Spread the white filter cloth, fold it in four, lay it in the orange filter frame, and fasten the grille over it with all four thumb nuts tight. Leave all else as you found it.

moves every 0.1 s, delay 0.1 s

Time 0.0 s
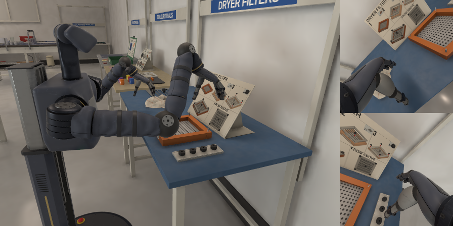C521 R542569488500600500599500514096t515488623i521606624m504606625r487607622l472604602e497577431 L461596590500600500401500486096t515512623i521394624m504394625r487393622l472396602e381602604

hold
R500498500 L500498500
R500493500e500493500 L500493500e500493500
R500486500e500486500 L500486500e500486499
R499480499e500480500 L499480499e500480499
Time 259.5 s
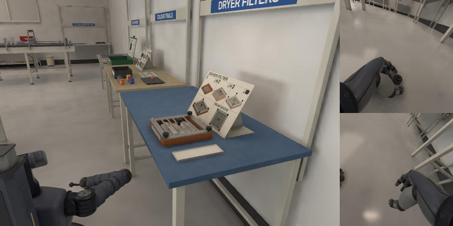C521 R353793590500600500493500600028t514517624i515576625m506543574r490541565l478539560e430718547 L302841587559565548563500422028t515483625i515424625m507457574r490460566l479461559e261782476

hold
hold
hold
Lt500491500i500508500
Lt500496500i500503500
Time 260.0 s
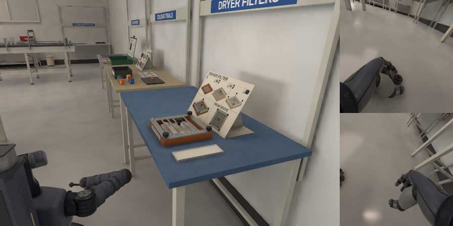C521 R353793590500600500493500600028t514517624i515576625m506543574r490541565l478539560e430718547 L302842587559565548563500422028t515483625i515424625m507457574r490460566l479461559e260782476

Lt500491499i501507499m500500498r500500498l500499499
Lt500490498i501509498m500500497r500500497l500500497
Lm500500497
Lm500500497r500500497l500500497
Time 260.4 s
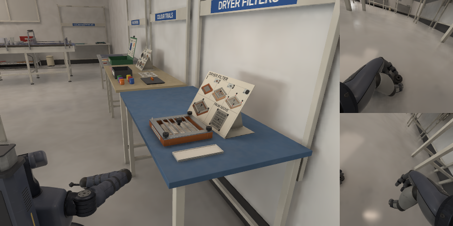C521 R353793590500600500493500600028t514517624i515576625m506543574r490541565l478539560e430718547 L302842587559565548563501422014t516474624i516432624m507457572r490460564l479461557e260782476

L500502499t499494499i500505499m500500497r500500497
Lm500500497l500499498
Lt500493499i501506499m500500497r500500497l500499498
Li501506499m500500497l500499498
L501502499500499499500m500500497r500499497l500499498
hold
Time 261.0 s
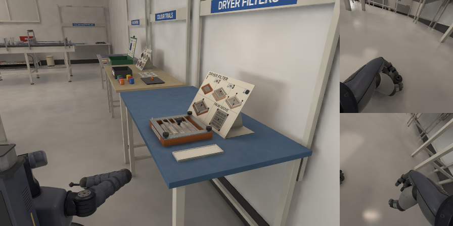C521 R353793590500600500493500600028t514517624i515576625m506543574r490541565l478539560e430718547 L302842587559565548563501422014t516473624i516433625m507457566r491460559l479459553e260782477

Lt499493498i500507499m500499498l500499498
Lm500499498r499499498
hold
hold
R500497500e501497500 L500499499e500497500
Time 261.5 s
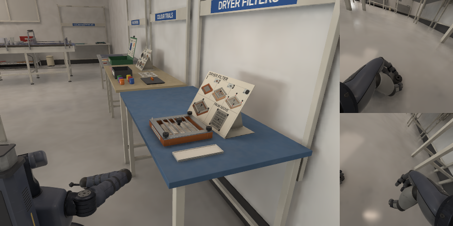C521 R353793590500600500493500600028t514517624i515576625m506543574r490541565l478539560e430718547 L302842587559565548563501422014t516473624i515433625m507456563r490458556l479458551e260782476

R500494500e501493500 L500496499m500499499r500498499e500493500
R500490500e500490500 L500491499t501494499i501506499m500499500e501490499
R500487500e500487500 L500487500t501497500i501503499m500500501r500499501l500500501e501487499
R500485499e500484500 L499484500m500501503r500501503l500501502e500484500
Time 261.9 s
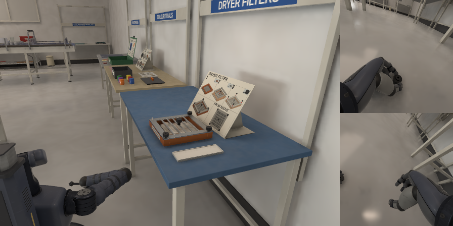C521 R353790590500600500493500600028t514517624i515576625m506543574r490541565l478539560e430716547 L302840587559564548563500422014t515473624i515433625m507455563r490457556l479458551e260780476

R500482500e500482500 L500481500m500501504l500501503e500481500
R500479500e501480500 L500479500r500501503e499479500
R500476500e501478500 L500476500e498479500
R500475500e501477500 L500475500e496479500
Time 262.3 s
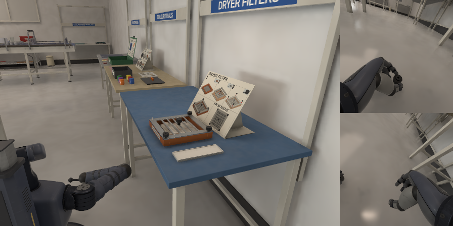C521 R353782590500600500493500600028t514517624i515576625m506543574r490541565l478539560e430708547 L302831587559564548563500423014t515474624i515432625m507456566r490458559l478459554e260771476

R500476500e501478500 L500477500e497479500
R500480500e500480500 L500480500e500480500
R500481500e500481500 L500481500e501480500
R500481500e500480500 L500481500e501480500
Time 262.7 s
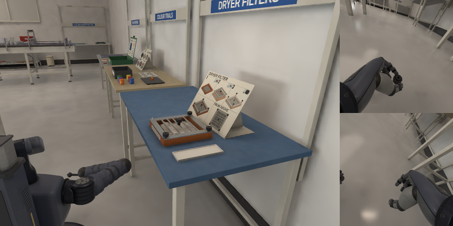C521 R353771590500600500493500600028t514517624i515576625m506543574r490541565l478539560e430698547 L302821587559564548563500423014t515474624i515432625m507456567r490458560l478459554e259762476

R500480500e500480500 L500480500e500480500
R500479500e500480500 L500479500e500480500
R500479500e500479500 L500478500e499480500
R500480500e500480500 L500480500e500480500
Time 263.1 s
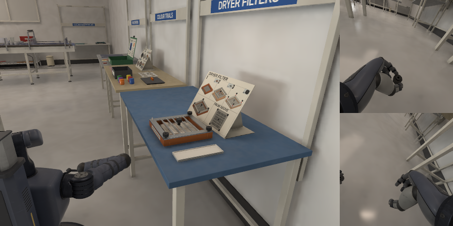C521 R353762590500600500493500600028t514517624i515576625m506543574r490541565l478539560e430689547 L302812587559564548563500423014t515474624i515432625m507456567r490458560l478459554e259753476

R500481500e500481500 L500482500e501480500
R500480500e500480500 L500480500e500480500
R500480500e500480500 L500479500e500480500
R500480500e500480500 L500480500e501480500
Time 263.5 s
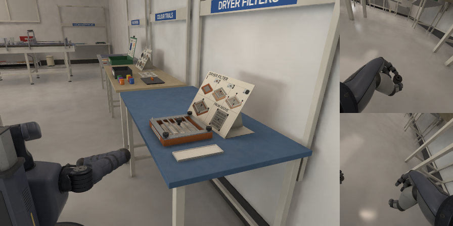C521 R353754590500600500493500600028t514517624i515576625m506543574r490541565l478539560e430680547 L302803587559564548563500423014t515474624i515432625m507456567r490458560l478459554e259744476

R500479500e500479500 L500479500e500480500
R500479500e500480500 L500479500e499480500
R500480500e500481500 L500481500e500480500
R500481500e500481500 L500481500e501480500
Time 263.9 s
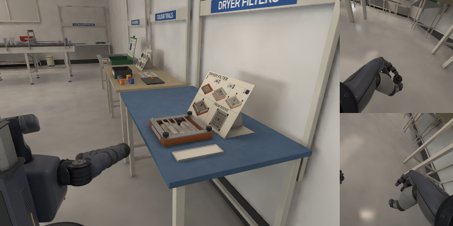C521 R353744590500600500493500600028t514517624i515576625m506543574r490541565l478539560e430671547 L302794587559564548563500423014t515474624i515432625m507456567r490458560l478459554e259735476

R500481500e500480500 L500480500e501480500
R500479500e500479500 L500479500e499480500
R500481500e500480500 L500481500e500481500
R500482500e500482500 L500482500e501481500
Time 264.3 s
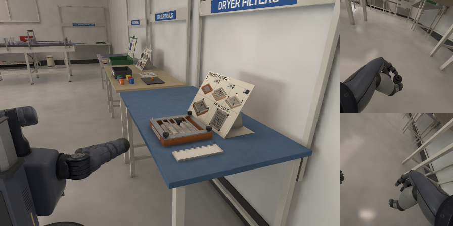C521 R353735590500600500493500600028t514517624i515576625m506543574r490541565l478539560e430662547 L302785587559564548563500423014t515474624i515432625m507456567r490458560l478459554e259726476

R499480500e500481500 L500480500e500480500
R500479500e500480500 L500480500e500480500
R500479499e500479500 L500480500e500480500
R500481500e500480500 L500481500e501480500
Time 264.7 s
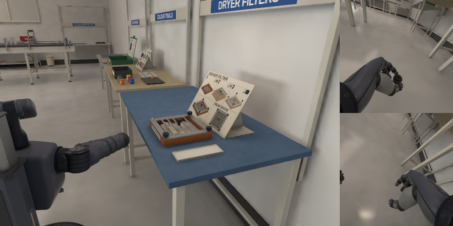C521 R353727590500600500493500600028t514517624i515576625m506543574r490541565l478539560e430653547 L302776587559564548563500423014t515474624i515432625m507456567r490458560l478459554e259718476

R500481500e500480500 L500480500e500480500
R500480500e500480500 L500479500e500480500
R500479500e500480500 L500479500e500480500
R500479500e501480500 L500479500e499480500
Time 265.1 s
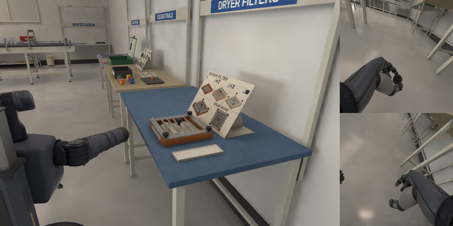C521 R353718590500600500493500600028t514517624i515576625m506543574r490541565l478539560e430644547 L302767587559564548563500423014t515474624i515432625m507456567r490458560l478459554e259709476

R500480500e500480500 L500481500e500480500
R500480500e500480500 L500481500e500480500
R500481500e500480500 L500480500e500480500
R500480500e500480500 L500480500e500480500
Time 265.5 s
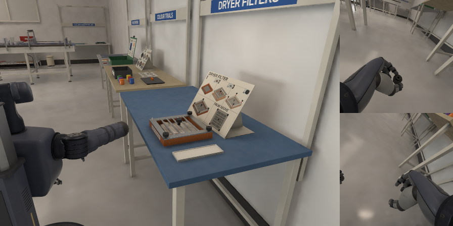C521 R353709590500600500493500600028t514517624i515576625m506543574r490541565l478539560e430635547 L302759587559564548563500423014t515474624i515432625m507456567r490458560l478459554e259700476

R500480500e500480500 L500480500e501480500
R500480500e500480500 L501480500e501480500
R500481500e500481500 L500481499e501480500
R500483499e500481500 L500483500e502480500
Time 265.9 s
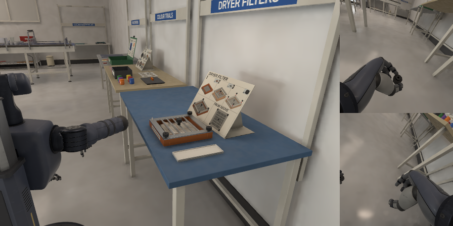C521 R353701590500600500493500600028t514517624i515576625m506543574r490541565l478539560e430626547 L302751587559564548563500423014t515474624i515432625m507456567r490458560l478459554e259691476

R500486499e499483500 L500486500e504482500
R500490500e500488500 L500489500e503487500
R500493500e500493500 L500493500e501492500
R500496500e500496500 L500496500e499496500
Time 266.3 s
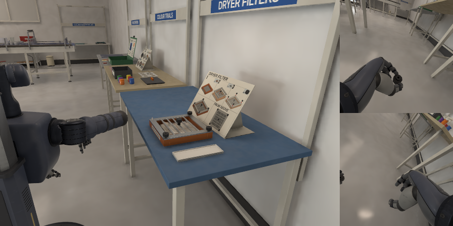C521 R353694590500600500493500600028t514517624i515576625m506543574r490541565l478539560e430619547 L302743587559564548563500423014t515474624i515432625m507456567r490458560l478459554e261683476

Le499499500
hold
hold
hold
R500498500 L500498500
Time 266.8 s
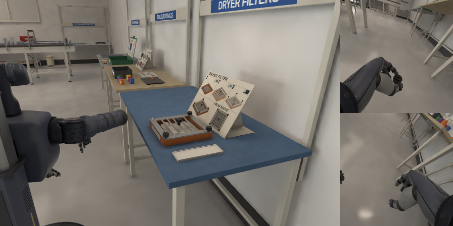C521 R353693590500600500493500600028t514517624i515576625m506543574r490541565l478539560e430618547 L302742587559564548563500423014t515474624i515432625m507456567r490458560l478459554e261682476

R500496500e500496500 L500496500e500496500
R500492500e500492500 L500492500e500492500
R500488500e500488500 L500487500e501487500
R500484500e500484500 L500484500e500483500
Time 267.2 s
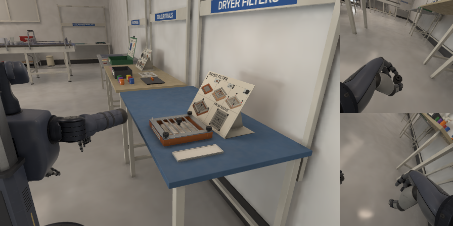C521 R353690590500600500493500600028t514517624i515576625m506543574r490541565l478539560e430617547 L302740587559564548563500423014t515474624i515432625m507456567r490458560l478459554e260680476

R500480500e501480500 L500480500e499481500
R500476500e501478500 L500476500e497480499
R500474499e502478500 L500474499t502496499i500503500m500500501l501501501e495479499
R500477499e501479500 L500478499e498479500
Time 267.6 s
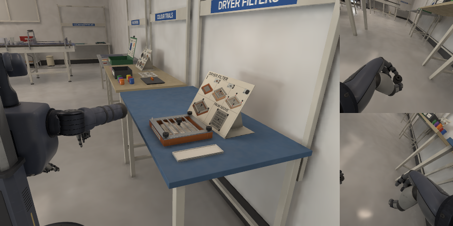C521 R353681590500600500493500600028t514517624i515576625m506543574r490541565l478539560e430608547 L302730587559564548563500423014t515474624i515432625m507456567r490458560l478459554e260672476

R500479500e500479500 L500480500e500479500
R500480501e500479500 L500479501e500480500
R500481500e500481500 L500480500e500481500
R500480500e500481500 L500480500e500481500
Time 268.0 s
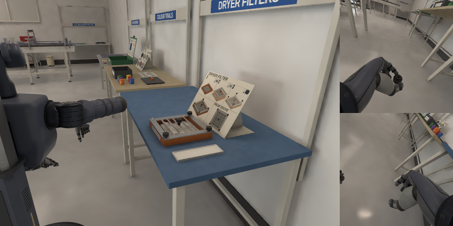C521 R353671590500600500493500600028t514517624i515576625m506543574r490541565l478539560e430599547 L302721587559564548563500423014t517473624i515432625m507456568r490458560l479460555e259663476

R500480500e500480500 L500481500t499497500i500505499e500480500
R500480500e500480500 L500480500e500480500
R500480500e500480500 L500480500e500480500
R500481500e500481500 L500481500e501480500
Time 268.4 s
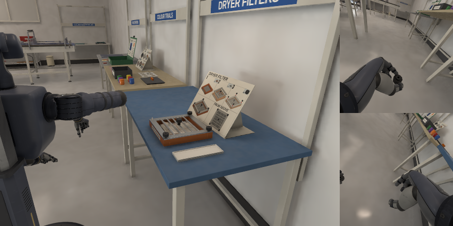C521 R353664590500600500493500600028t514517624i515576625m506543574r490541565l478539560e430590547 L302713587559564548563500423014t516473625i515432625m507456568r490458560l479460555e259654476

R500480500e500480500 L500480500e500480500
R500480500e500480500 L500480500e500480500
R500479499e500479500 L500479500e499480500
R500480499e500480500 L500480500e500480500
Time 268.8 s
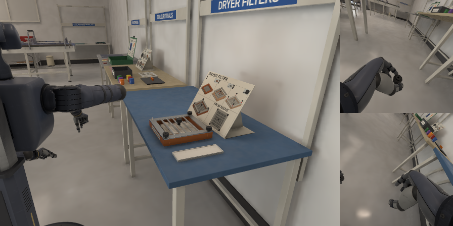C521 R353654590500600500493500600028t514517624i515576625m506543574r490541565l478539560e430581547 L302703587559564548563500423014t516473625i515432625m507456568r490458560l479460555e259645476

R500481500e500481500 L500481500e501480500
R500480500e500480500 L500480500e501480500
R500479500e500480500 L500479500e500480500
R500480500e500480500 L500480499e500480500
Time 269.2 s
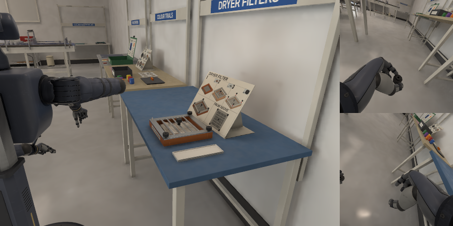C521 R353645590500600500493500600028t514517624i515576625m506543574r490541565l478539560e430572547 L302694587559564548563500423014t516473625i515432625m507456568r490458560l479460555e259636476

R500481500e500480500 L500481499e500480500
R500480500e500480500 L500480500e500480500
R500479500e500480500 L500479500e500480500
R500479500e500479500 L500479500e500480500
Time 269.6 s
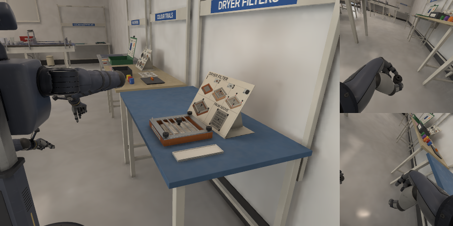C521 R353636590500600500493500600028t514517624i515576625m506543574r490541565l478539560e430563547 L302685587559564548563500423014t516473625i515432625m507456568r490458560l479460555e259627476

R500480500e500480500 L500480500t499496499e500480500
R500480500e500480500 L500480500e500480500
R500482500e500481500 L500482500e501480500
R500485500e499482500 L500485500e504481500
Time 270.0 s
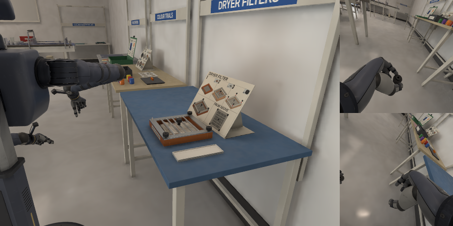C521 R353627590500600500493500600028t514517624i515576625m506543574r490541565l478539560e430554547 L302676587559564548563500423014t515473624i515432625m507456568r490458560l479460555e259618476

R500489499e499487500 L501489500e505485500
R500494499e500493500 L501493500e502492500
R500498500
hold
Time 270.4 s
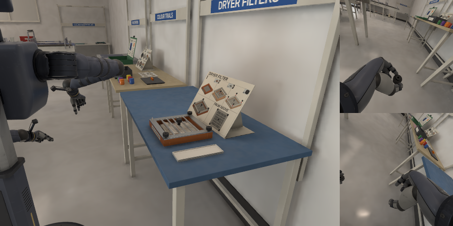C521 R353623590500600500493500600028t514517624i515576625m506543574r490541565l478539560e430548547 L302672587559564548563500423014t515473624i515432625m507456568r490458560l479460555e261612476

hold
hold
R499495499500493500500 L495493499499501502500
R498491498500485500500 L490486499498503504500
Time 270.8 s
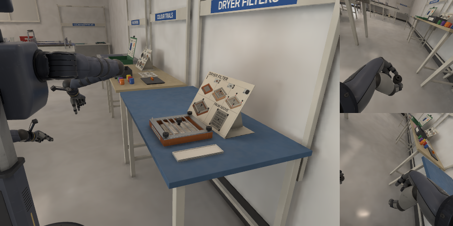C521 R353623590500600500492500600028t515517624i515576625m506543574r490541565l478539560e430548547 L302672587559565548563500422014t515473624i515432625m507456568r490458560l479460555e261612476

R497488498500477500500 L486478498498504506500
R496484498500470500500e516479495 L482473497497505507500
R496482496500466501500e515474495 L480470496496506509500t500495499i501506499
R495481496500464501500 L479468497495506509500t500494499m500500499l500499499
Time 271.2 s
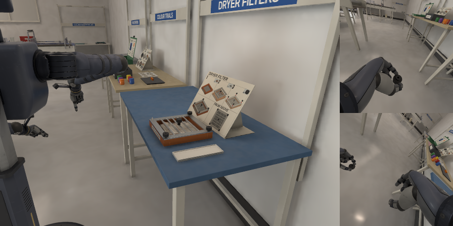C521 R351617589501600500454500589027t514517624i515576625m506543574r490541565l478539560e435542545 L294662586555572542558503419014t515473624i515432625m507456568r490458560l479460555e246606479

R496482497500467500500 L481470497495505508500i501507498r500500499
R496483498499471500500e497468501 L483474497496505508500t500492498i501508498m500500498r500499498l500499498e483486505
R496485498499472500500e495473502 L484476497497505507500t501492498i501509498m500500497r500499497l500499498e474475509
R496485499500473501500e499492500 L484476497497505506500t501494499i501505499
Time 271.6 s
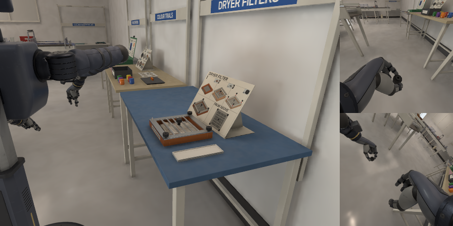C521 R349609588501600500418501557027t514517624i515576625m506543574r490541565l478539560e437530545 L286650584548581533551505414013t514473624i515433625m507456566r490458559l478459553e232596482

R496486499500474501500e505516498 L483476498497504507500t501493499i501506499m500500499
R497486497500472500500e504526499 L484475498496504507500t501494499i501505499
R498485496500467500500 L481471497496505508500t500496499i500504499m500500501r500500501l501501501
R495484496500463500500 L479468496495506510500m500500502r500501502
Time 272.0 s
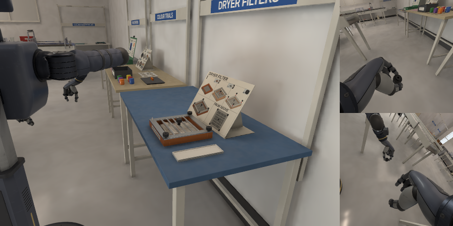C521 R348603587500600500402500518027t515517624i515576625m506543574r490541565l478539560e437533545 L278639583540588526545506411014t515473625i515433625m507456564r490458557l478459552e221584486

R493486496500462500500 L478468496495506510500m500500503l501501502
R494488497500462500500e474505512 L477467497495506509500t501495499r500501502
R495490497500463500500e468502514 L478467497495506509500
R495491497500463500500e465502513 L479467497495506510500
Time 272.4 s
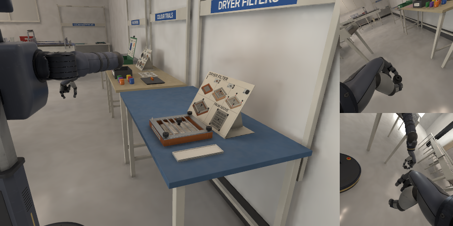C521 R345597585500600500408500461027t514517624i515576625m506543574r490541565l478539560e429538549 L268625581528594516536505407014t515473624i515433625m507456567r490459560l479460554e213571487

R495493496500462500500e464500511 L479468496495506510500
R495495496500462499500e461498510 L478468496495506510500
R495497497500463499500e460498508 L478467496496506509500
R495498497500464499500e462494505 L479468496496506509500
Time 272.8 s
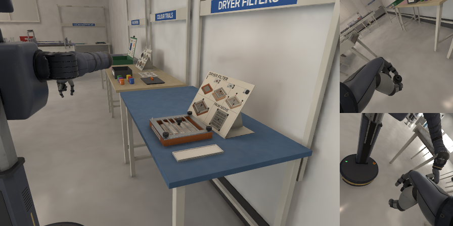C521 R343594584499600500444499417027t514517624i515576625m506543574r490541565l478539560e414539554 L258611579514599508526504404014t515473624i515433625m507456567r490459560l479460554e208560487

R495500497501466499500e463493504 L481471496495506509500
R496500497501470500500e470496502 L483475497496505508500
R498500498500477500500e477496501 L487480498497503506500
R499500499500485499500 L492487499498502504500
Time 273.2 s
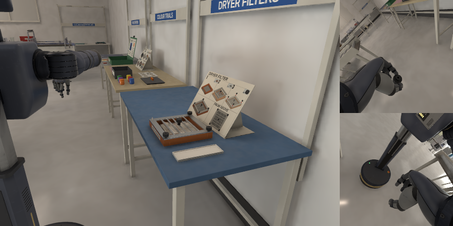C521 R341594582499600500489500401027t514517624i515576625m506543574r490541565l478539560e398537556 L249599577502600501518501402014t515473624i515433625m507456567r490459560l479460554e205552486

L497494500
hold
R500500500500500500500
hold
R500500499
hold
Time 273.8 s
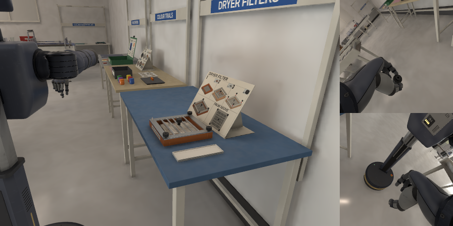C521 R341594582500600500498500400027t514517624i515576625m506543574r490541565l478539560e394536556 L248597577500600500517500401014t515473624i515433625m507456567r490459560l479460554e205550486

hold
B500500499
B500500494
B500500486
B500500477
R502500500 B500500470
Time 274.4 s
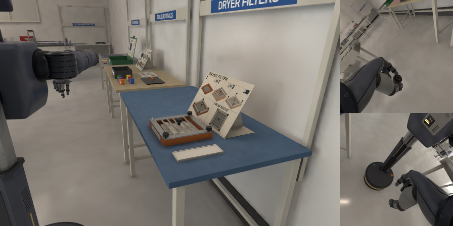C521 R343594582500600500496500400027t514517624i515576625m506543574r490541565l478539560e396536555 L250597578500600500515500401014t515473624i515433625m507456567r490459560l479460554e206550489

B500500463
L501499501 B500500457
R501500500 B500500450
L501500500 B500500444
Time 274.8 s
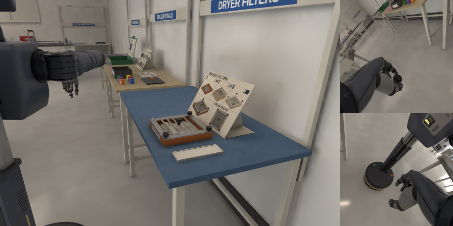C521 R355594581500600500487500401027t514517624i515576625m506543574r490541565l478539560e407536548 L262597586500600500506500400014t515473624i515433625m507456567r490459560l479460554e211550503

B500500439
B500500434
B500500429
L501499500 B500500426
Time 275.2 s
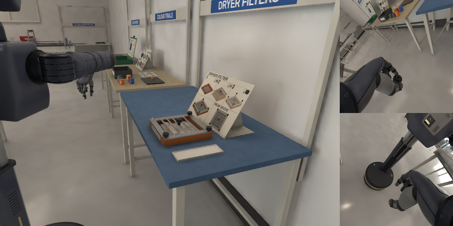C521 R378594577500600500470500405027t514517624i515576625m506543574r490541565l478539560e424536534 L287597598500600500488500401014t515473624i515433625m507456567r490459560l479460554e223550527

R501500499 B500500423
B500500421
L501499499t500496499 B500500419
B500500418
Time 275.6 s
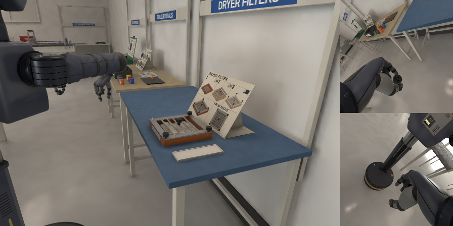C521 R410594562500600500446500416027t514517624i515576625m506543574r490541565l478539560e441536512 L328597607500600500462500407014t515473624i515433625m507456567r490459560l479460554e244550553

B500500418
B500500419
B500500421
B500500423
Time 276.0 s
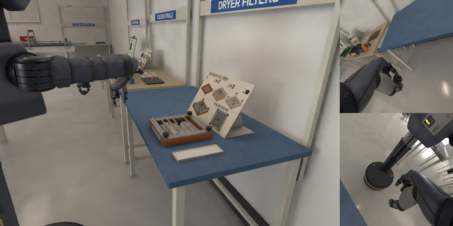C521 R435594541500600500426500432027t514517624i515576625m506543574r490541565l478539560e453536484 L367597605500600500440500420014t515473624i515433625m507456567r490459560l479460554e272550574

B500500425
B500500429
B500500434
L499500500 B500500439
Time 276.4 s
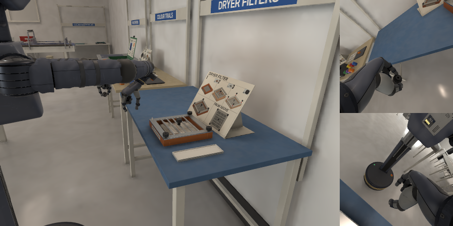C521 R452594520500600500414500449027t514517624i515576625m506543574r490541565l478539560e458536458 L398597597500600500425500434014t515473624i515433625m507456567r490459560l479460554e302550586

B500500444
R499499501 B500500450
L499500500 B500500456
B500500463
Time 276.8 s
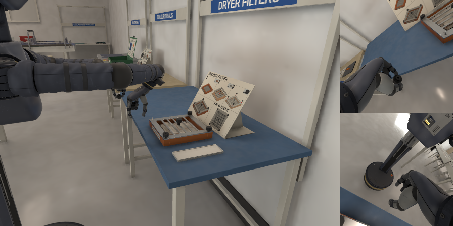C521 R463594496500600500406500467027t514517624i515576625m506543574r490541565l478539560e457536437 L426597582500600500413500450014t515473624i515433625m507456567r490459560l479460554e326550591

B500500471
L499500501 B500500478
B500500485
R499500501 L498500501 B500500493
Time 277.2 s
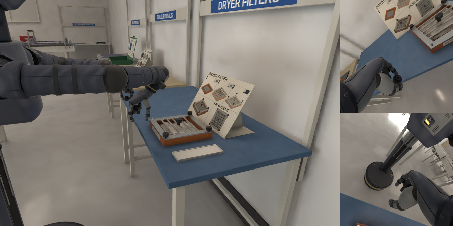C521 R467594484500600500403500476027t514517624i515576625m506543574r490541565l478539560e455536426 L438597573500600500409500459014t515473624i515433625m507456567r490459560l479460554e339550592

B506500499
B519500500
B535500500
B546500500
